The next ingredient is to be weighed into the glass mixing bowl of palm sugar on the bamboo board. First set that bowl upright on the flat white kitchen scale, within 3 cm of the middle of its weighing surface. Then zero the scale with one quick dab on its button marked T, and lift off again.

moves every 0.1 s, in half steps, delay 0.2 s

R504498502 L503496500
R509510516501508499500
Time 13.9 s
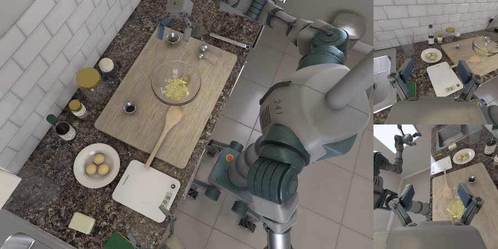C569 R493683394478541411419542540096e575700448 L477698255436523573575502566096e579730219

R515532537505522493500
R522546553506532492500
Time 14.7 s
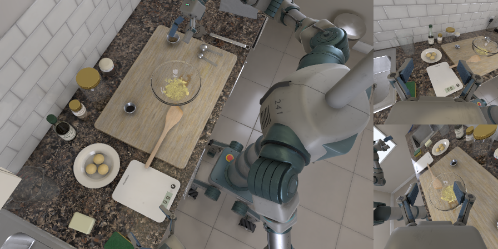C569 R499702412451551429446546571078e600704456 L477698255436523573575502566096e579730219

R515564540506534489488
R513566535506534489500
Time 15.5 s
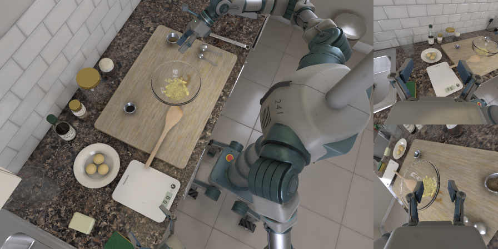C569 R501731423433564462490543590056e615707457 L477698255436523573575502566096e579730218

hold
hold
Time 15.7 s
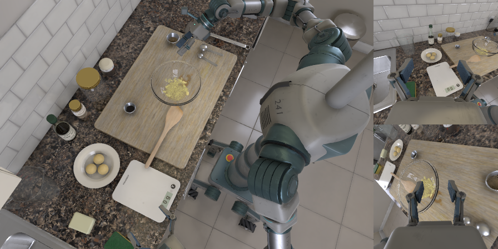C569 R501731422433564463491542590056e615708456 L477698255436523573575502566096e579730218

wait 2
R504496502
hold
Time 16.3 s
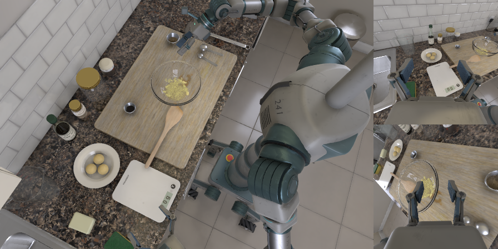C569 R501731423433564463491542590056e616707457 L477698255436523573575502566096e579730218

R491524484
R481548471500500500485
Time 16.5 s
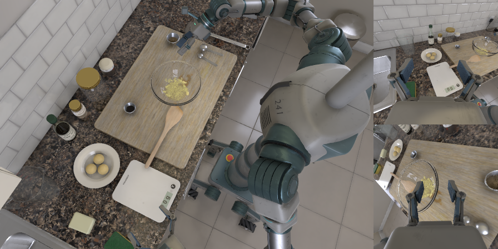C569 R501731423433564464491542590056e616707457 L477698255436523573575502566096e579730218

R477562466
R477560466500500500494
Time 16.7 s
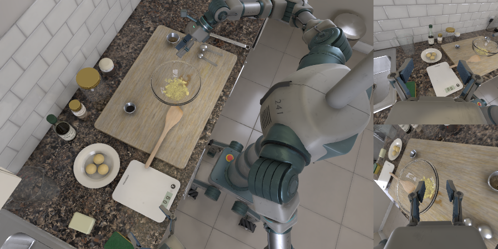C569 R499737420433564463491542590042e613711455 L477698255436523573575502566096e579730218

R481550471
R485538478
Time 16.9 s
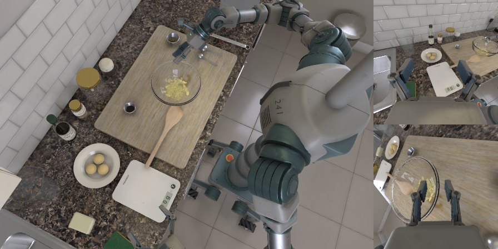C569 R497742417433565463491542590039e612713454 L477698255436523573575502566096e579730218

R495522488
hold
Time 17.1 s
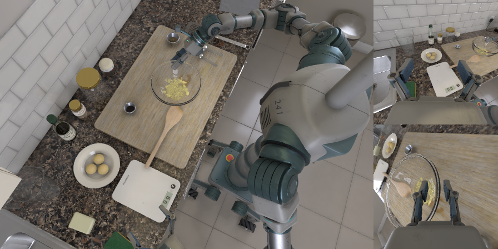C569 R494748413433565463491542590036e609718450 L477698255436523573575502566096e579730218

hold
R503496500500500500464
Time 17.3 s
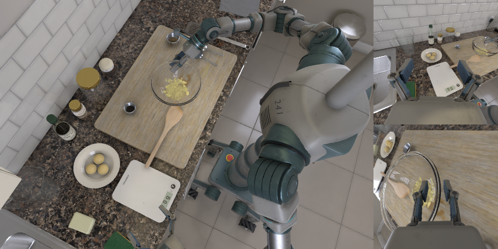C569 R494749413433565463491542590036e608718450 L477698255436523573575502566096e579730218

hold
hold
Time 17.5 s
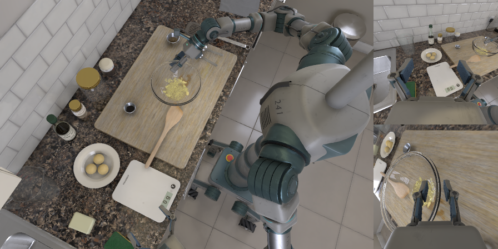C569 R494749413433565463491542590035e608718450 L477698255436523573575502566096e579730218

hold
hold
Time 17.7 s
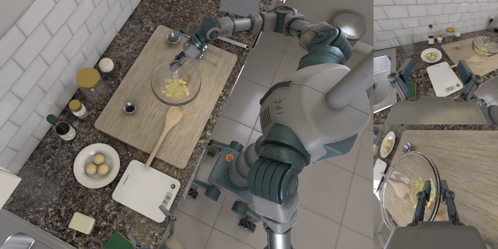C569 R494750413433565463491542590010e608718450 L477698255436523573575502566096e579730218

R503490500
R503488500
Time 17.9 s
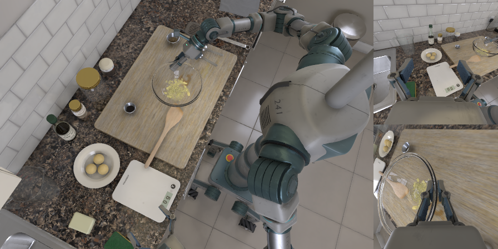C569 R494750413433565464491541591009e608718450 L477698255436523573575502566096e579730218

R503474500
R502458496
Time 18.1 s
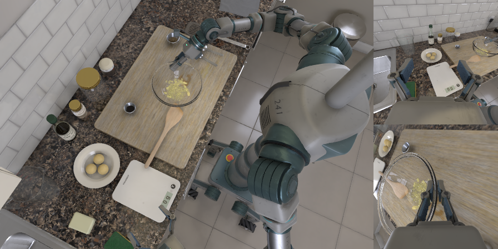C569 R494750413433565464491541591009e608718450 L477698255436523573575502566096e579730218

R499446487
R499442482
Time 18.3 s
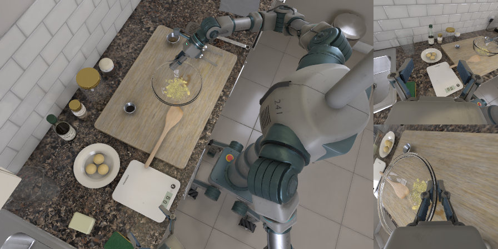C569 R494746413433565464491540591009e608717451 L477698255436523573575502566096e579730218

R501458486
hold
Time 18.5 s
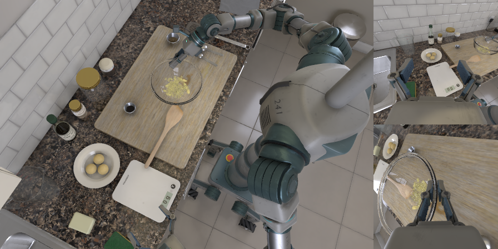C569 R493740411433565464491540591009e606716451 L477698255436523573575502566096e579730218

hold
hold
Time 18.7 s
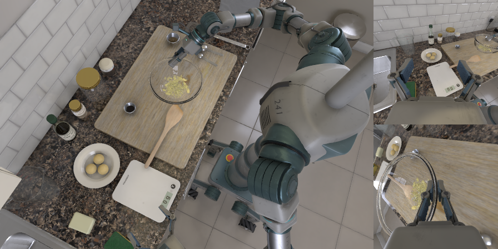C569 R493739410433565464491541591008e605715451 L477698255436523573575502566096e579730218

hold
R493488469494498500500
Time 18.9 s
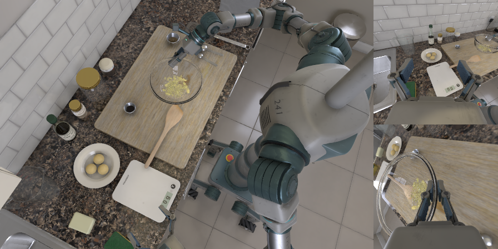C569 R493739410433565464491541591008e605715451 L477698255436523573575502566096e579730218

R482484436493496501500
R473482411494494500500
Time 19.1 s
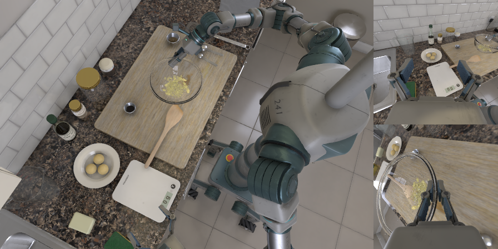C569 R493739410433565464491541591008e605715451 L477698255436523573575502566096e579730218

R469484404494492500500
R466484398494490500500
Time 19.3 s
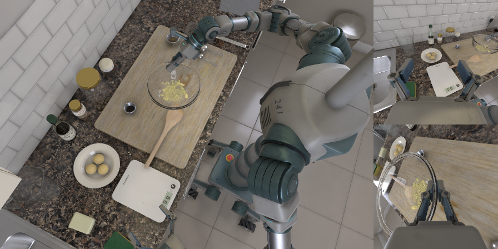C569 R490738401433565463490541590008e601717449 L477698255436523573575502566096e579730219

R467486400494490500500
R467486400494490500500
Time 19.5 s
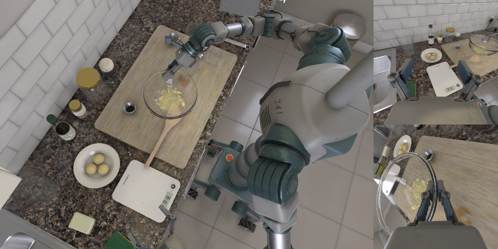C569 R486736391435565461487541590008e594719446 L477698255436523573575502566096e579730218

R467488400494490500500
R469490401494490500500
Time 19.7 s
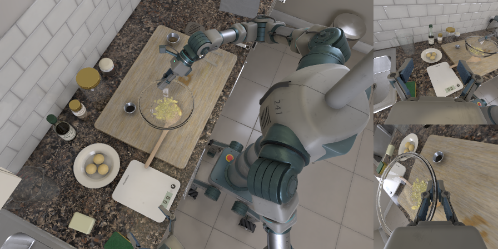C569 R481735377437565458483541589008e582722438 L477698255436523573575502566096e579730218

R469490401494492500500
R469490401494492500500
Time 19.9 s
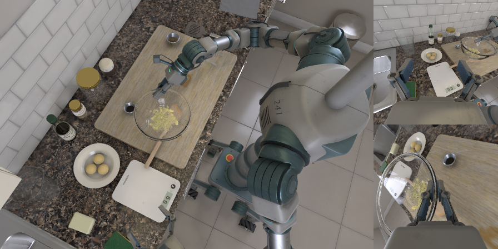C569 R477735366438565456480541589008e574723432 L477698255436523573575502566096e579730218

R469490401494490500500
R469490401494490500500
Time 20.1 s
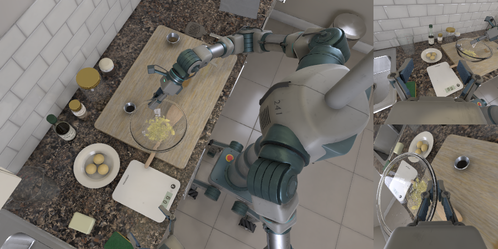C569 R473735355439565455478541588008e567724425 L477698255436523573575502566096e579730219

R469492401494490500500
R469494401494490500500
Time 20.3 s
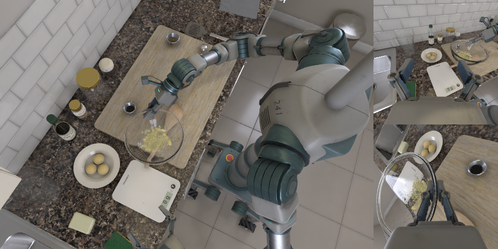C569 R469734344441565452475542587008e561723418 L477698255436523573575502566096e579730219

R469494401496492501500
R469498401494492500500
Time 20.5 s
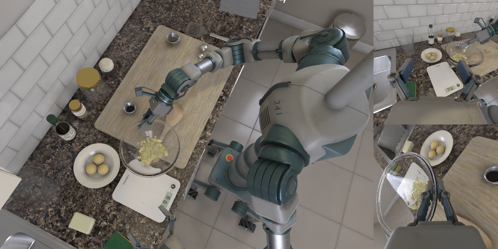C569 R466735336442565451473542587008e558723414 L477698255436523573575502566096e579730219

R470506405494492500500
R475526420496494498500
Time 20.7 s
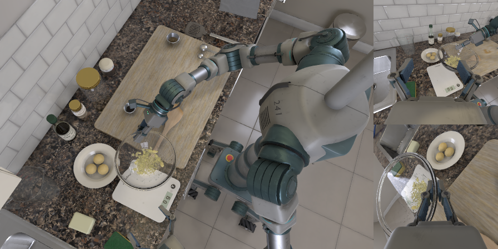C569 R462735325443565449470541586008e552721405 L477698255436523573575502566096e579730219

R483544440
R493550469
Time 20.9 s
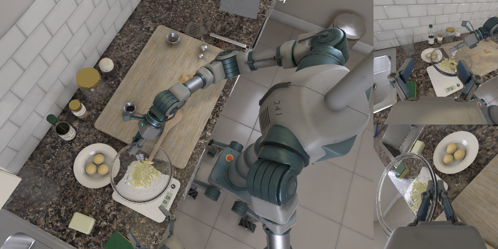C569 R458737314444565448468541585008e548720397 L477698255436523573575502566096e579730219

R502544490
R506530503
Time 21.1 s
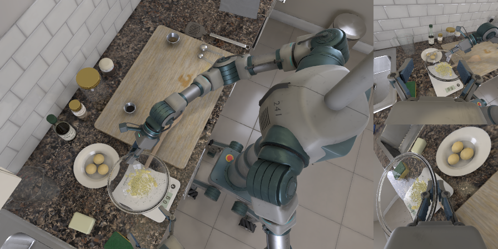C569 R456744308445565448468541585008e547720388 L477699255436523573575502566096e579730219

R507518505
R506506503
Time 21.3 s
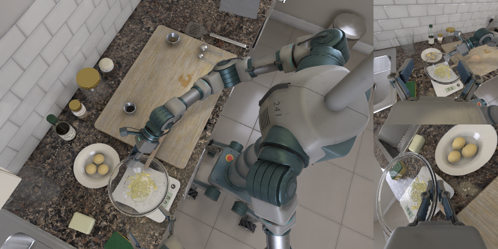C569 R456749308445565447468541585008e548722387 L477698255436523573575502566096e579730219

hold
hold
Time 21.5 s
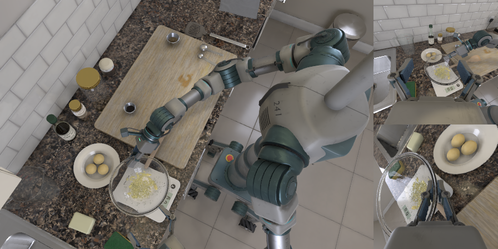C569 R456750308445565447467541585008e548722388 L477698255436523573575502566096e579730219

hold
hold
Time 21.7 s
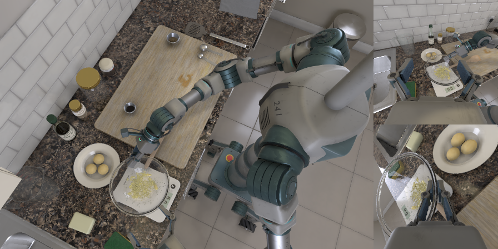C569 R456750308445565447467541585008e548722387 L477698255436523573575502566096e579730219

hold
R506492503
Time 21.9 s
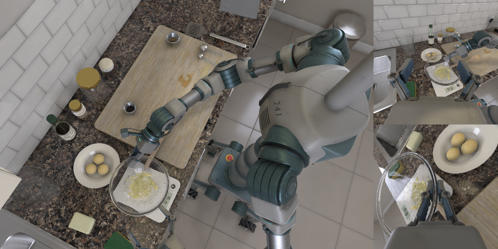C569 R456750308445565447467541585008e548722387 L477698255436523573575502566096e579730219

R507490502
hold
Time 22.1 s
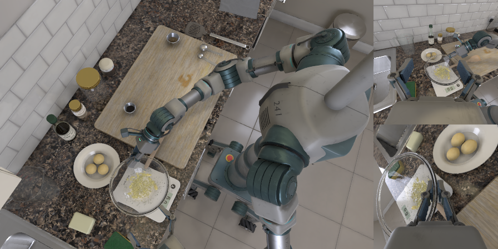C569 R456750308445565447467541585008e548722387 L477698255436523573575502566096e579730219

R504492502493500498500
hold
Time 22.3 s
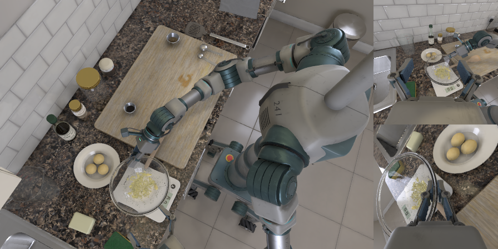C569 R456750308445565447468542585008e548722388 L477698255436523573575502566096e579730219

R504494502496500498500
hold
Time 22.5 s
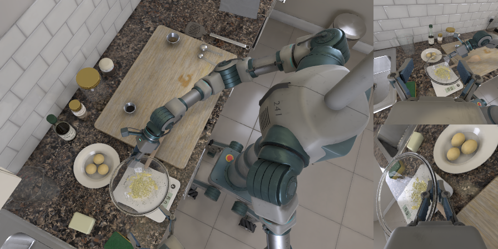C569 R456750308445564446468543584008e548722388 L477698255436523573575502566096e579730219

R506496500500500500528
hold
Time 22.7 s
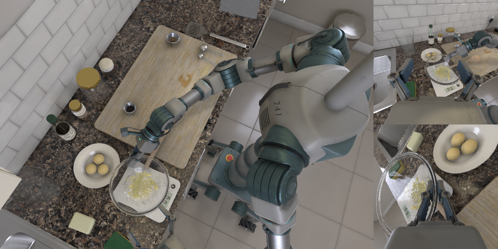C569 R456750308445565447468542585008e548722388 L477698255436523573575502566096e579730219

hold
hold
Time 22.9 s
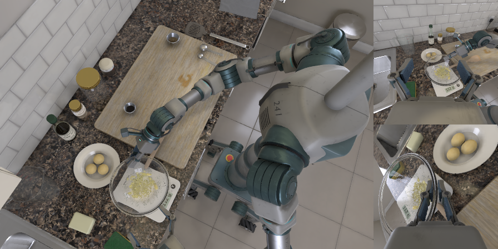C569 R456750308445565447467542585023e548722387 L477698255436523573575502566096e579730219

hold
hold
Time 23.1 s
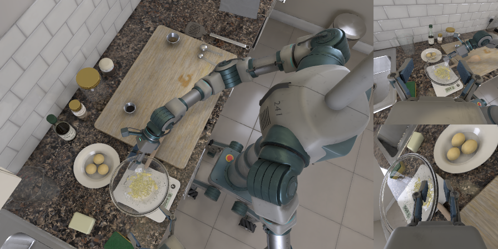C569 R456750308445565447468542585036e548722388 L477698255436523573575502566096e579730219

R504490504
R509470516
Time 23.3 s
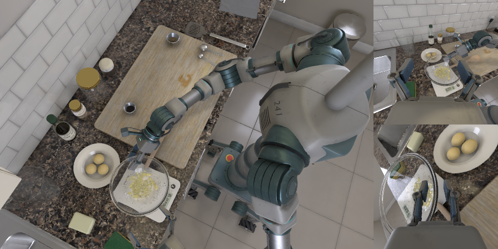C569 R456750308445564447468543585036e548722388 L477698255436523573575502566096e579730219

R516450529501500501506
R518440538
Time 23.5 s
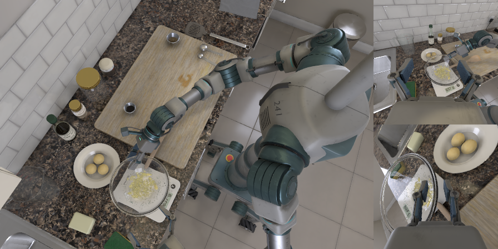C569 R457747309445564447468543585036e548722389 L477698255436523573575502566096e579730219

R527438532501496501500
R553446516508488506491
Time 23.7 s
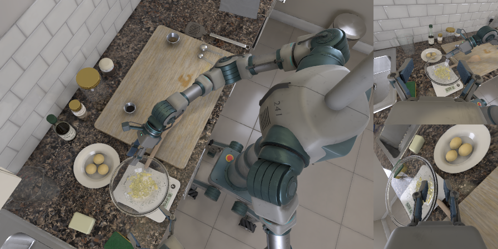C569 R459741313445564447468542585042e548721394 L477698255436523573575502566096e579730219

R579458501514482512480
R591474487515480513500
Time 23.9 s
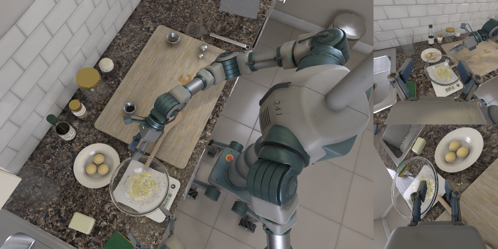C569 R461737315445564447466541585042e549720396 L477698255436523573575502566096e579730219

R594488479516480512479
R593502471516478512500
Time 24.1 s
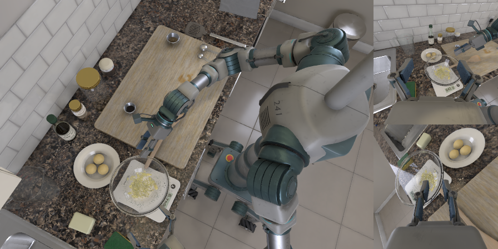C569 R473732314446565446456532584022e551721403 L477698255436523573575502566096e579730219

R589514467516478512486
R585526465518478514500e508508503
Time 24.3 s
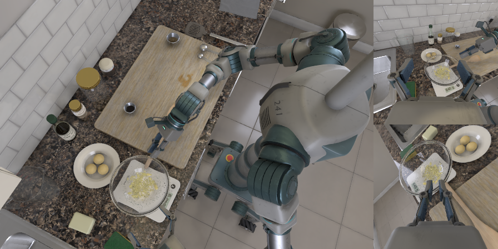C569 R480732312447565446450527582010e552722404 L477698255436523573575502566096e579730219

R579538462518478514500
R565554462516478512500
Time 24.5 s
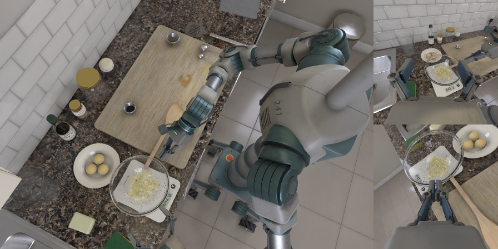C569 R489734309448566446443519580000e554723405 L477698255436523573575502566096e579730219

R548562467515480511500
R522560477512484510500
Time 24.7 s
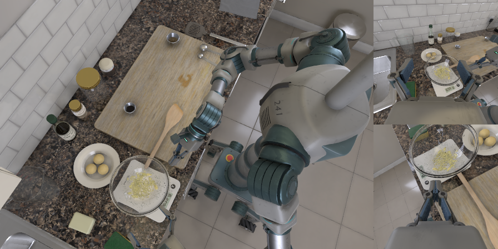C569 R499741304449567446434509575000e556726405 L477698255436523573575502566096e579730219

R506550486510488507500
R500526494
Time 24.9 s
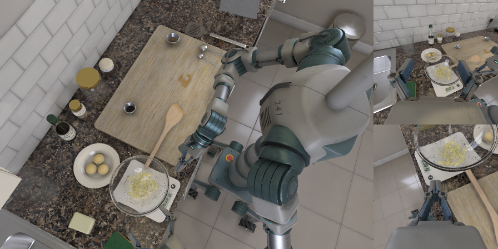C569 R502748301449568447429503571000e557728403 L477698255436523573575502566096e579730218

hold
R504496502500498500500
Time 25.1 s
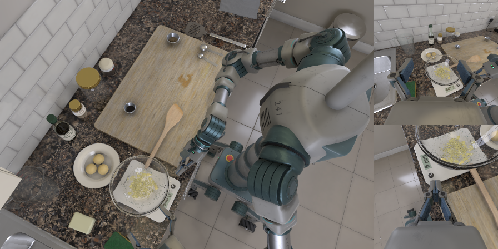C569 R501752300450568447427500569000e557728403 L477698255436523573575502566096e579730218

hold
hold
